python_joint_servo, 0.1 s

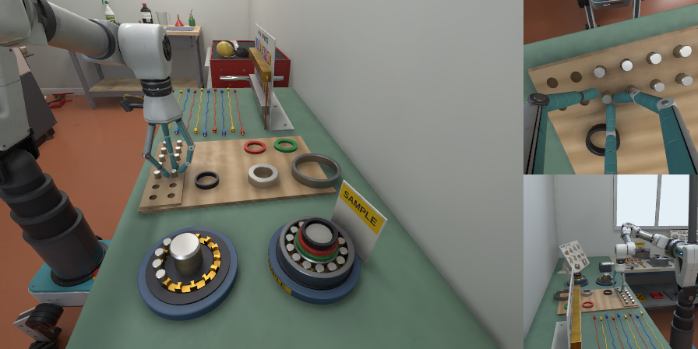R joints 117 33 -112 129 98 -72 37, 462 -47 889, 0 0 -100, 59 81 0, 20, tips 0 -26 199, 9 6 199, -10 6 200. Torso joints 287. Base. Camera 657 -576 1270, 5 80 -60, 100 -4 3
arm.servo_j([2.035, 0.571, -1.947, 2.245, 1.719, -1.251, 0.648])
arm.gripper.move(0.020)
arm.move_thumb(0.000, -0.026, 0.199)
arm.move_index(0.009, 0.006, 0.199)
arm.move_middle(-0.010, 0.006, 0.200)
torso.move(0.287)
base.move(0.000, 0.000, 0.000)

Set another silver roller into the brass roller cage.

arm.servo_j([2.032, 0.574, -1.950, 2.247, 1.712, -1.248, 0.649])
arm.gripper.move(0.019)
arm.move_index(0.010, 0.006, 0.199)
arm.move_middle(-0.009, 0.005, 0.200)
